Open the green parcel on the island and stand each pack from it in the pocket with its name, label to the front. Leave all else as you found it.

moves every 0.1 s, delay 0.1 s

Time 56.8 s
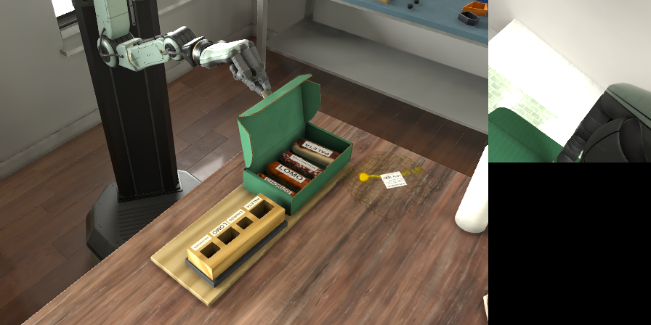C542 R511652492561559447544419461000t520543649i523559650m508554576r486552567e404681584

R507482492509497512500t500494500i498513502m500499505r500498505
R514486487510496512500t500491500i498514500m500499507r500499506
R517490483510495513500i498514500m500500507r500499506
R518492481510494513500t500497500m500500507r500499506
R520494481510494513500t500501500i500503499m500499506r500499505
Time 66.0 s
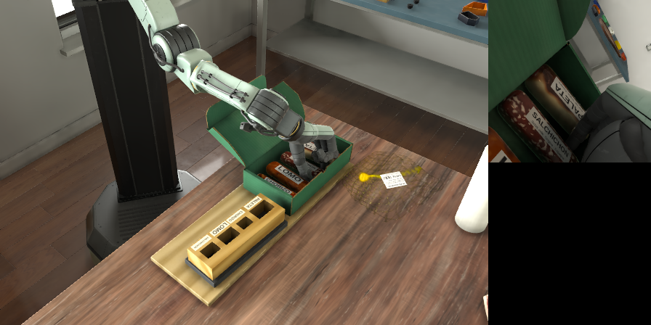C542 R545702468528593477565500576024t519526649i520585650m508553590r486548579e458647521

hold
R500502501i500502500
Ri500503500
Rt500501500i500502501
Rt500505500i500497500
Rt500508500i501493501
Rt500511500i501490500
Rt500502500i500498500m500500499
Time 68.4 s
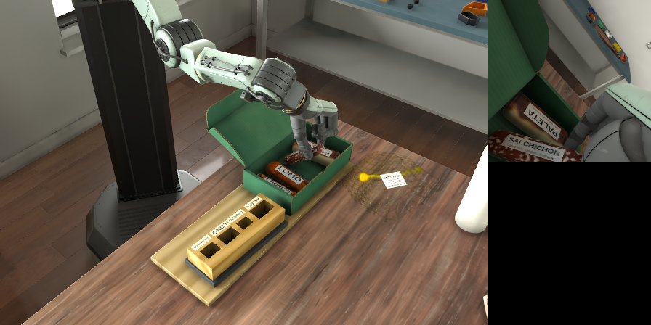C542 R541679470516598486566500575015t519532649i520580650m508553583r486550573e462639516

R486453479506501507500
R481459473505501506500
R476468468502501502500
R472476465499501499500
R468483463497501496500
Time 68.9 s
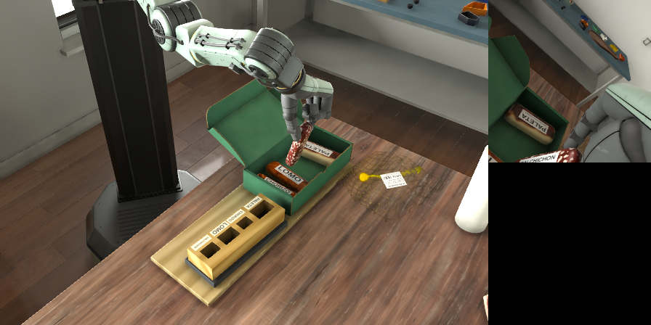C542 R530660455509599492567500574015t519532649i520580650m508553583r486550573e461622503

R466488462495500494500
R464494461492500492500
R464497460491501491500
R463501461490501490500
R462504462490500489500
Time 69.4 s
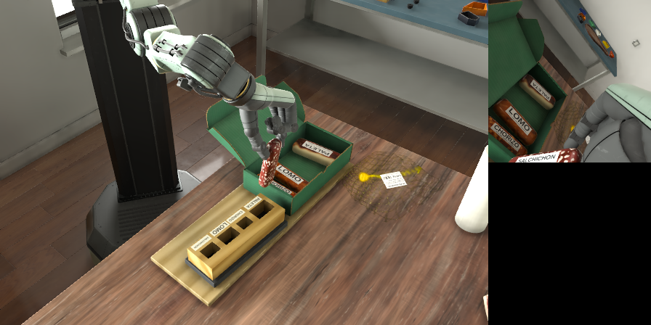C542 R511656433524594478568500573015t519532649i520580650m508553583r486550573e446624495

R462506462489500488500
R463507463489501488500t501505499m500500499
R465509466489501489500
R468509467489501489500
R471509471490500490500
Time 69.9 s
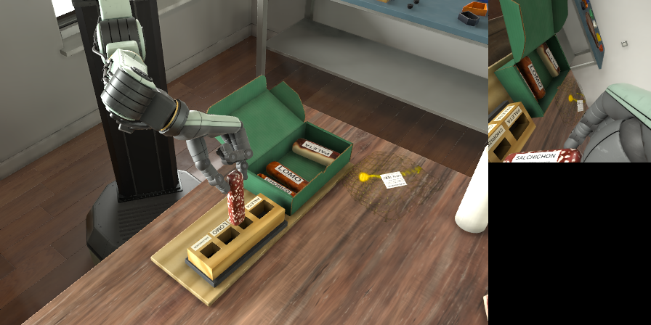C542 R492660412543580459569500573015t520532649i520580650m508553582r486550573e429628492

R474509475492500491500
R479507479493501493500
R485505484494501495500
R492503492
R497500498499500499500
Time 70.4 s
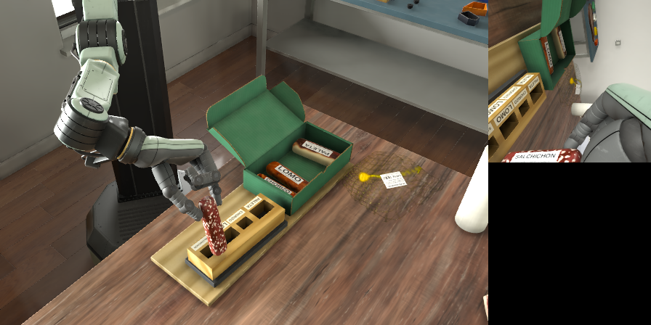C542 R482663402552570451569500573015t520532649i520580650m508553582r486550573e421627490

R500499500
hold
R500500501501500501500t500507499i500494499
R497499504505500505500t501511498i501490498m500500498r500501498
R494498507509500509500t501512497i501489497m500500497r500501497
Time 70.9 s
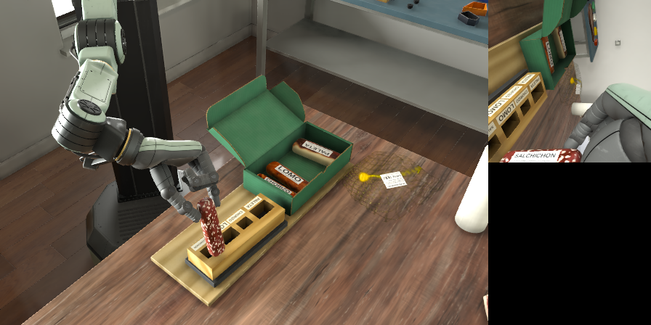C542 R481663403550573453569499573015t520533649i520580650m508553582r486550573e422626489

R496501506507500507500i502488497m500500496r500501497
R499506503r500501497
R500508500m500501497r500501497
R500508499
R503508497
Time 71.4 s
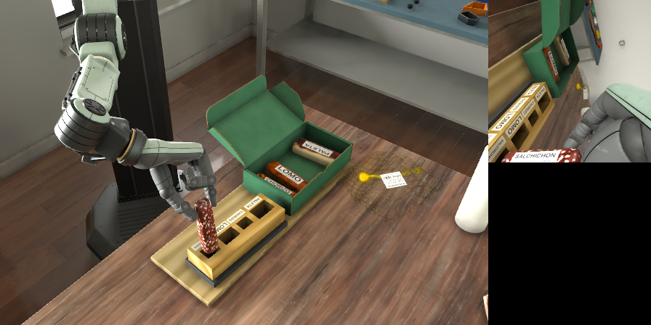C542 R480666404546578458569499573015t520533649i520580650m508554577r486552568e423623488

R506511495
R506515495
R505517496
R502514498
R500507499
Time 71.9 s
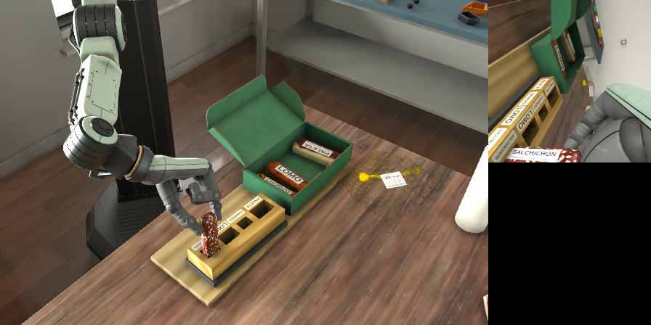C542 R483674402546578458569499573015t521533649i521580650m508554576r486552568e424616485

R500503500
hold
hold
Rt500506499i501494499
R499498500t500499500i500499500
R498495501i500501500
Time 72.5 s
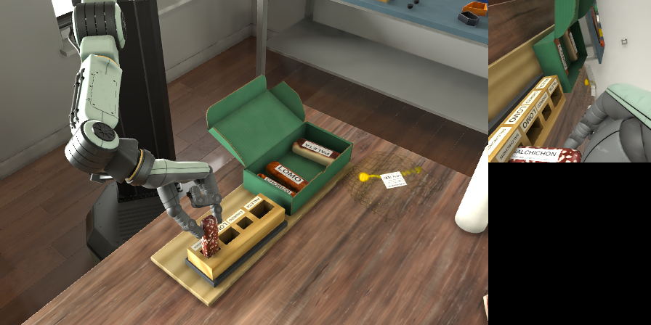C542 R483675402546578458569499573015t521533649i521580650m508554576r486552568e424616485

R498491502
R496484504t500500499i500501500
R495477507t500499500i500501500
R500478512501500501500t499495500i499504500m500499503r500499503
R508483517502500502500t499495500i499505499m500499507r500499506
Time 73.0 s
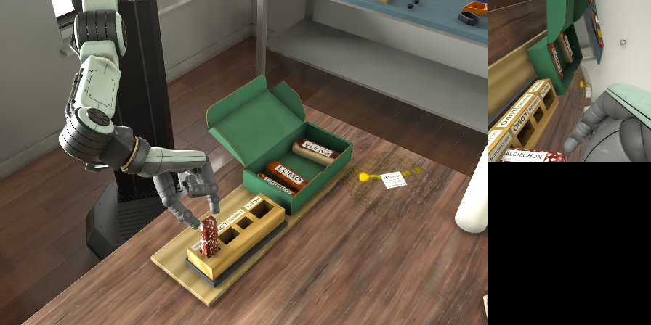C542 R481667404545578457569499572018t521531649i520582651m508554576r486552568e423624489

R517490522503500502500m500500507r500499506
R524497526503500503500m499500507r500499506
R529503529503500504500m499500506r500499505
R534507532504501504500m500500503r500498505
R537511533505501504500i500499500m500500503
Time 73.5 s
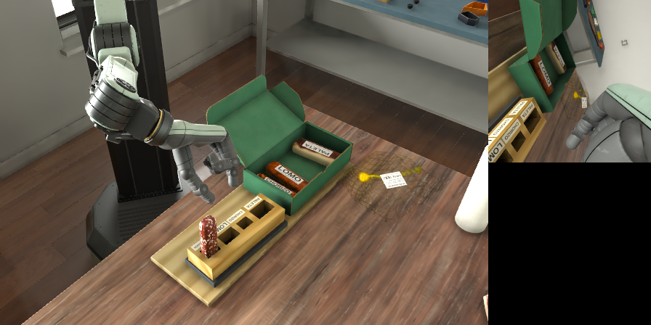C542 R493664418540583461569500572024t520526648i520587650m508552587r486549577e431635497

R538514534505500505500
R539516534505500505500m500500502
R540517534504500504500
R538518533504501504500m500500501
R536517532504501504500
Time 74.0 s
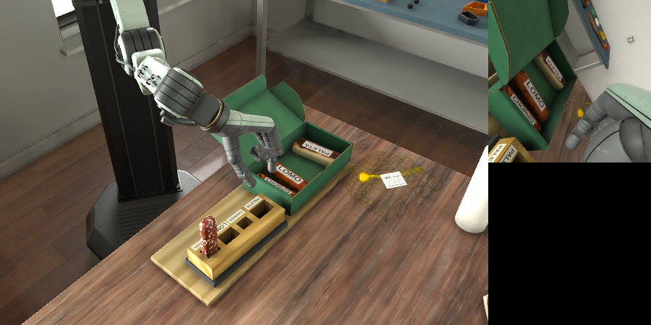C542 R514673437532589468570500571024t520526648i520586650m508552589r486548579e444641506

R533516528504500504500
R530516525504500503500
R525513520503500502500
R519510516502500502500
R510504509
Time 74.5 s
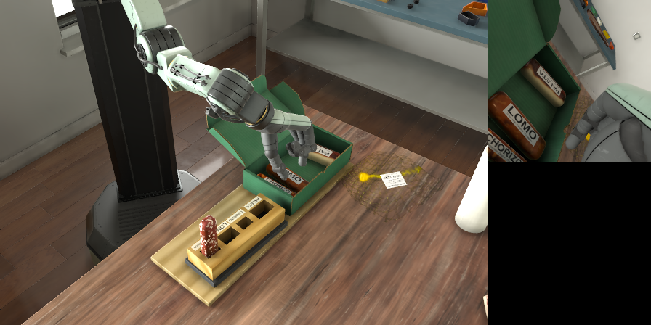C542 R530681451526593474571500570024t520526648i520586650m508552589r486548579e452642512

R503501503
hold
hold
hold
R504509504t500501500
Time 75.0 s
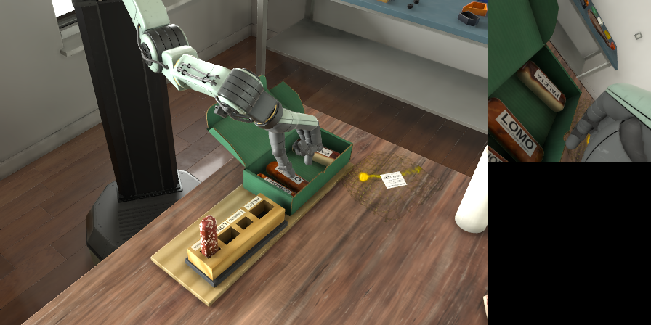C542 R532682452525593475571500570024t520526648i520586650m508552589r486548579e453642512

R507519509
R509526511t500506499i501495499m500500499r500501499
R509526510t500501500i500498500m500500501r500500501
R505524507t500503500i500497500m500500499r501500500
R501519502t499498501i499502501m500500501r500500501
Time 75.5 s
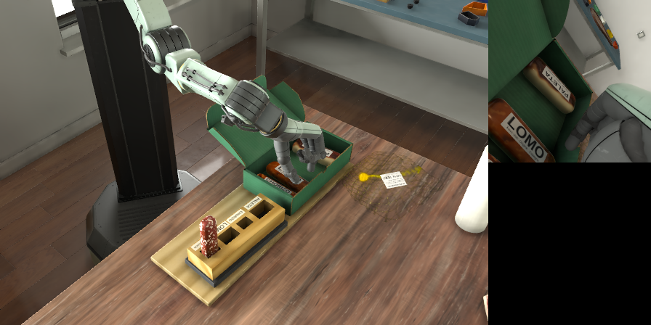C542 R536694457525594475571500571019t520529648i520584649m508552589r486548579e454646516

R499513500t500501500i500499500
R499507500t500498500i500501500
R500503500t500499500
hold
hold
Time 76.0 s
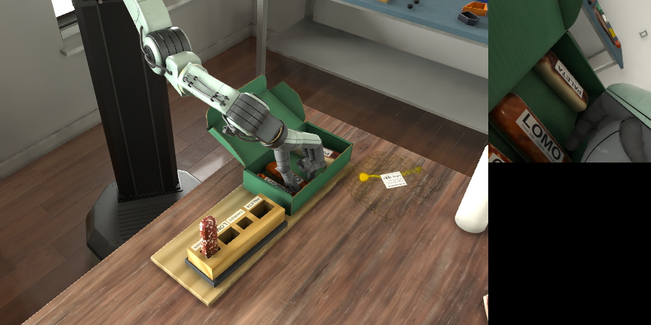C542 R536699457525593474571500570020t520529648i520585650m508552590r486548580e453646516

Rt500498500i500499500
Rt500495500i500502500
R499501499t500492500i500504500
R499502499t500492500i499504500
R499504499
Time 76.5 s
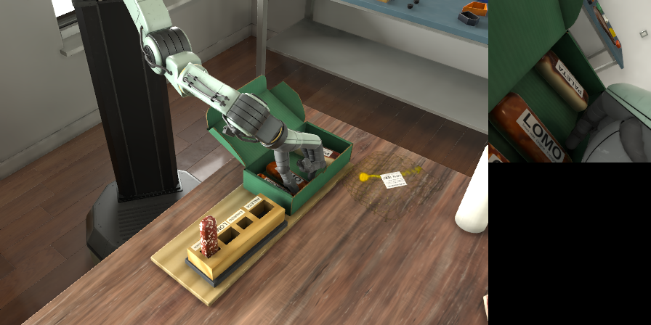C542 R536699456525593474571500570028t519523648i520588650m508552590r486548580e453646516

R499506499
R499506499
R499506499
R499505499t501499501
R500503499
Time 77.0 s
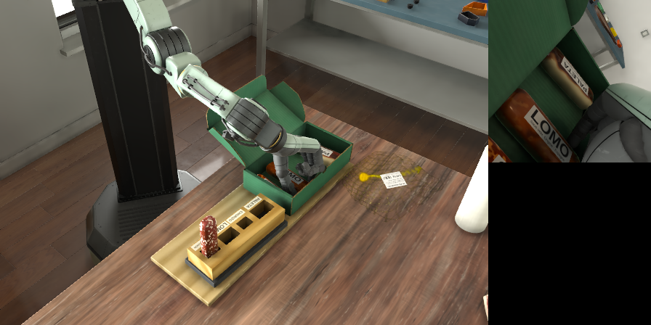C542 R535702456525593474571500571029t519522648i519589650m508552590r486548580e453646516

hold
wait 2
Rt500503500i500497500
Rt500507500i500494500
Rt500510500i501491500
Rt500502500i500499500
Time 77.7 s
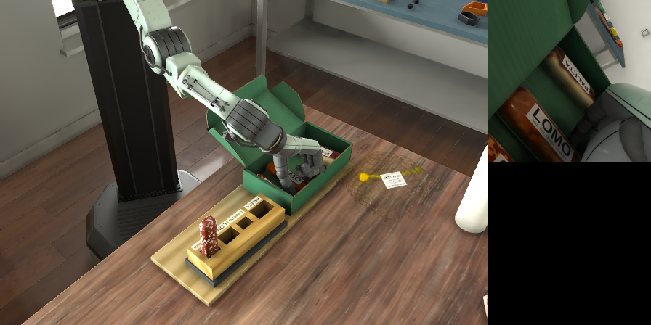C542 R535702456525593474571500570022t519527649i520585650m508552590r486548580e453646516

Rt500503499i500496499m500500498r500500498
R500500501t501505498i501494498m500499496r500500496
Ri501494499
Rt501507499i501494499m500500496r500500496
Rm500500496r500500497
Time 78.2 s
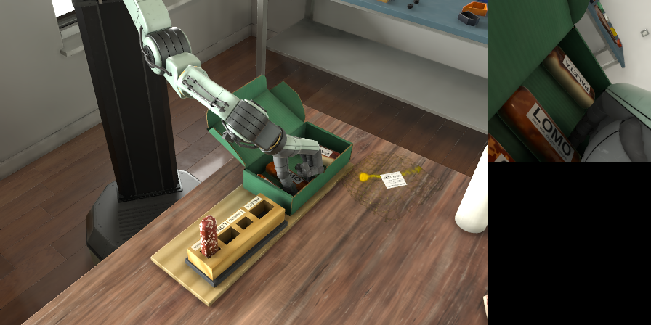C542 R535702456525593474571500570019t520529648i520583649m508551585r486549576e453646516

Rt500507499m500500496r500500497
Rm500500496r500501497
R499497500
R499492501500500499500m500500497r500501497
R498483502498500498500
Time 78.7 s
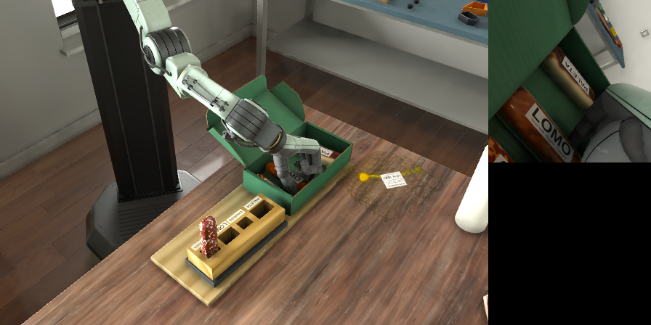C542 R535701456526593475571500570019t519529648i520583650m508552580r486550571e453646516

R497473503497500497500m500501497r500501497
R494466506496500497500
R490463510496501496500
R486464514496501496500m500501499r500501499
R483461512496500495500
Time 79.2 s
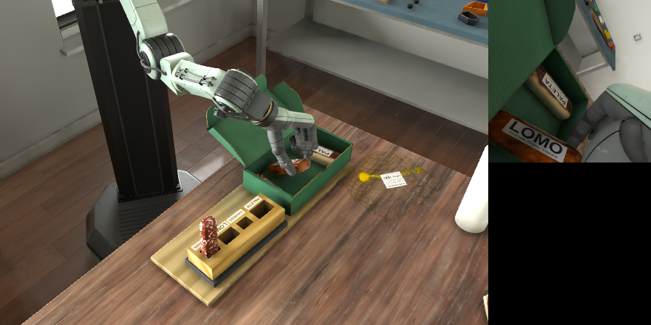C542 R531683460531589467572500570020t519529648i520583650m508553577r486551568e448654522

R479455508495500494500
R477456499495500494500
R475462489495500495500
R475472479496499496500
R475480471498499498500
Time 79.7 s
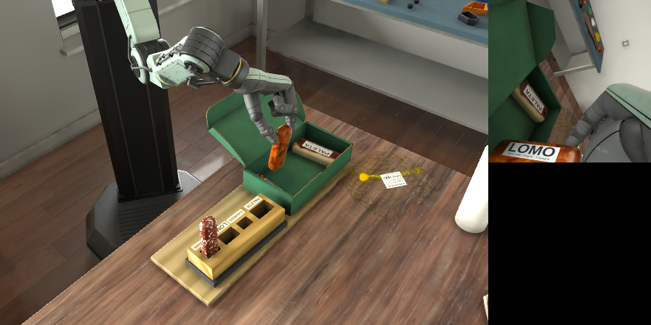C542 R519662458540582459571500570020t520529648i520583650m508553576r486551568e441657521

R475487465499499499500
R474493461499499499500
R474498458
R474500456
R475503456500499501500
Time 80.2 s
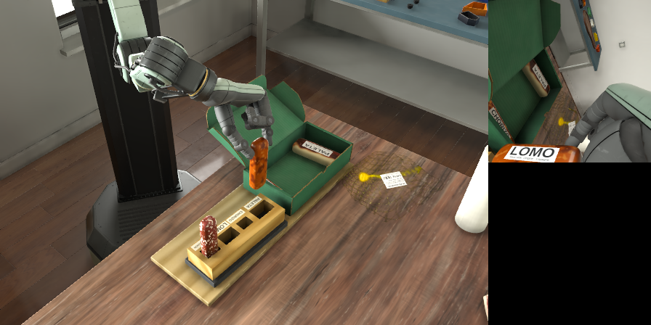C542 R505659436542581459570499571020t520529648i520583650m508553576r486551568e435647508

R477504456501499502500
R479505459
R481505463500500501500
R484504470500500502500
R488503476500500502500
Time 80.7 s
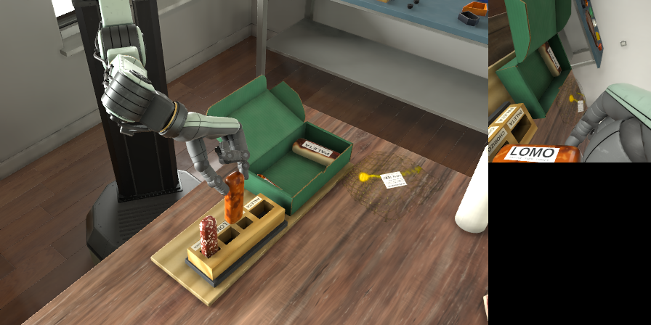C542 R493662415541582461569500572020t520529648i520583650m508553576r486551568e431630493

R493502486500500501500
hold
hold
hold
hold
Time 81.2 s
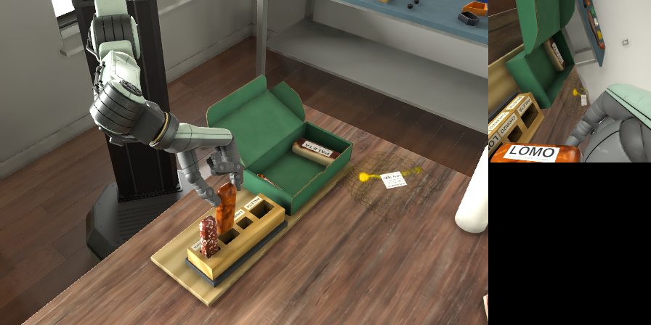C542 R491662412541583461569500572020t520529648i520583650m508553576r486551568e430625491

R500500500497500495500
R501500500494499491500t502509498i501491498
R500503500495499494500
R500506500498500498500t501509498
R500507500500500499500m500501499
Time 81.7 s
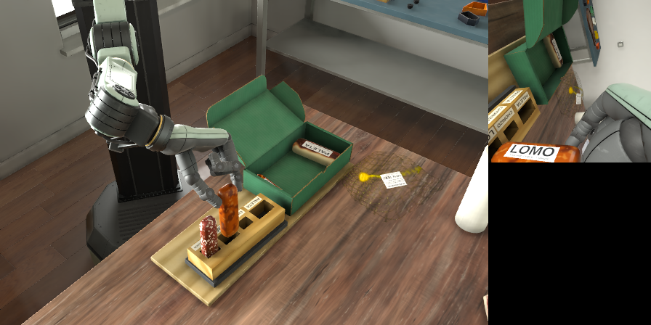C542 R492664411547577457568499573020t521530648i520583649m508553576r486551568e428631493

R500508501
R500510501
R499512501
R499515501
R499517501
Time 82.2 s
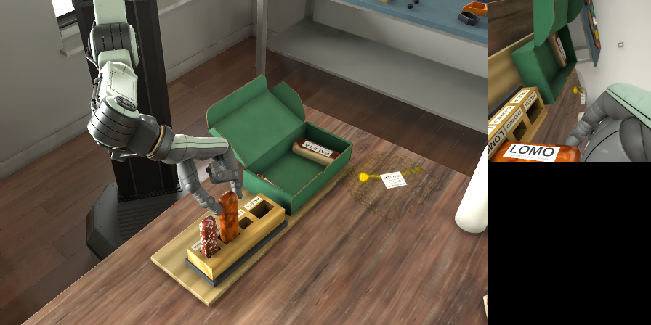C542 R492670411548577457568498573020t520530648i520583649m508554575r486551568e428632494

R500514501
R500508500
hold
hold
hold
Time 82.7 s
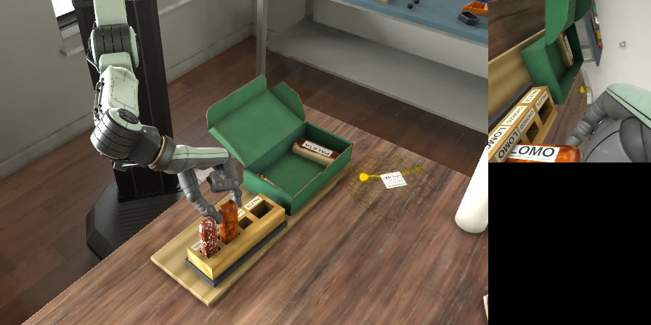C542 R492675411548577457568498573020t520530648i520583649m508554575r486551568e428633495

hold
R500499501t500507499i501493499
R500498502t500502500i500498500
R500496502t500499500i500501500
R498492503
R495483504t500499500i500501500
R494477507i500501500
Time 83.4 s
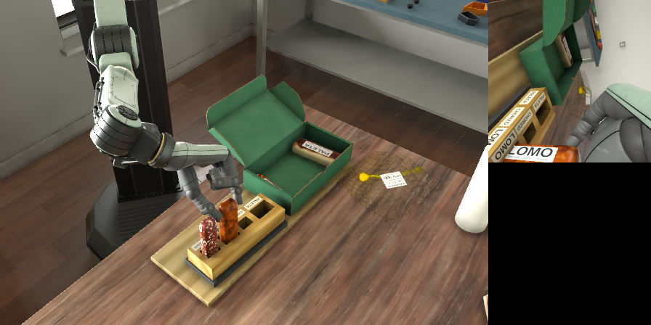C542 R491672413548577457568499573022t520528648i520585650m508554575r486551568e427635495

R501479514501502501500t500497500i500502500m500499503r500499503
R510485522502503503500m500499507r500499506
R519495529504504504500r500499506
R526504533505506505500i500501500m500500507r500499507
R530512536505507505500t500499500m500500507r500499506
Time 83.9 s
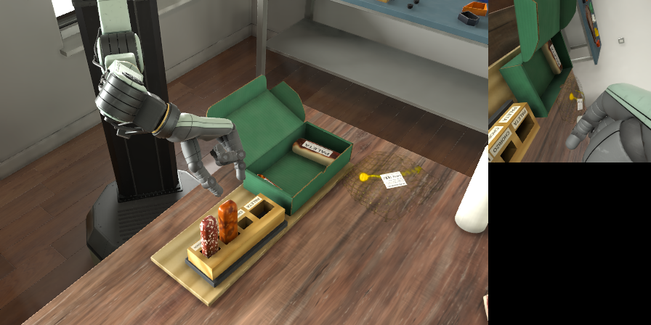C542 R496664423542580457572499569025t520526648i520586650m508553582r486550574e431644503

R532516537505507505500t499499500m500499506r500499505
R532520537506507505500
R533522536506507505500m500500502r500499501
R532523534506506504500
R529522530505506503500
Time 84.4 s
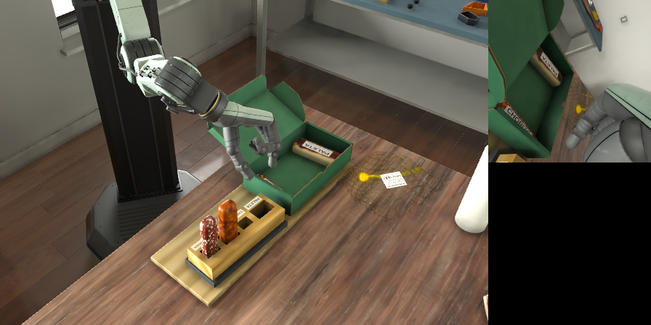C542 R513675444527588462581500558026t519525648i520587650m508552589r486549580e440654517

R523519525504505503500
R518515520503504502500
R510508511502502501500
R503503503
hold
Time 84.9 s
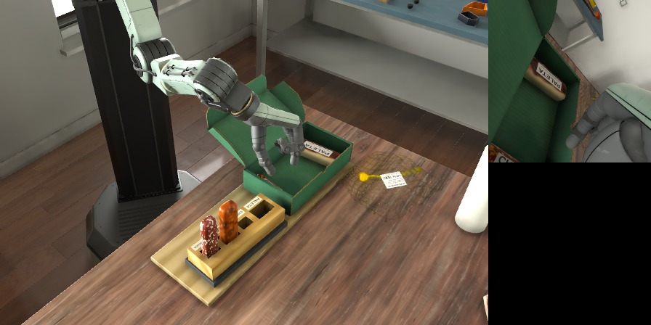C542 R523683454521591465585501552026t519525648i520587650m508553589r486548580e444657523

hold
hold
hold
hold
hold
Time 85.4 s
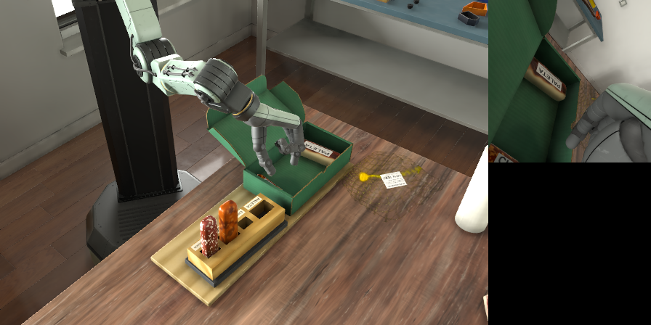C542 R522683454521591465585500552026t519525648i520587650m508553589r486548580e444656523

hold
hold
hold
hold
hold
